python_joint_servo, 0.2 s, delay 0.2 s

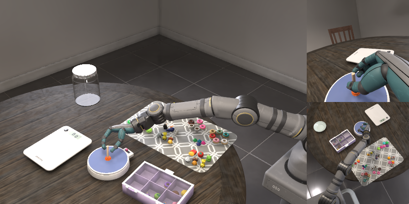R joints 53 66 -7 42 80 31 -21, 562 -518 86, 80 22 -56, 31 -95 7, 21, tips 13 22 105, 18 56 106, 3 56 106. Torso joints 400. Camera 1115 289 923, -58 -60 -55, -72 69 1
arm.servo_j([0.929, 1.150, -0.116, 0.741, 1.397, 0.534, -0.366])
arm.gripper.move(0.021)
arm.move_thumb(0.013, 0.022, 0.105)
arm.move_index(0.018, 0.056, 0.106)
arm.move_middle(0.003, 0.056, 0.106)
torso.move(0.400)

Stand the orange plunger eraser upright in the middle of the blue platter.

arm.servo_j([0.975, 1.066, -0.103, 0.840, 1.410, 0.572, -0.417])
arm.gripper.move(0.048)
arm.move_thumb(0.013, 0.008, 0.105)
arm.move_index(0.018, 0.071, 0.106)
arm.move_middle(0.003, 0.070, 0.106)
